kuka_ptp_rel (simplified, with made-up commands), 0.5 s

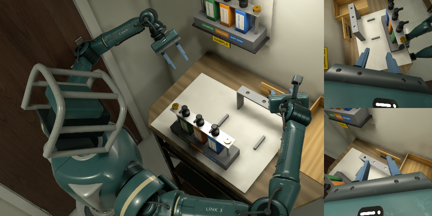R joints 109 60 -108 87 -57 38 -30, 617 -254 289, 59 57 -57, 69 -72 0, 48. L joints 84 44 -66 84 -64 83 -75, 515 137 282, -2 -65 -76, -90 34 -27, 48. Torso joints 405. Base. Camera -3 -583 1203, 28 53 -80, 71 -67 -20

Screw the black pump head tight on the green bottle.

L: PTP_REL {A1 -3.93, A2 6.91, A3 2.55, A4 -3.05, A5 2.88, A6 -10.26, A7 15.85}
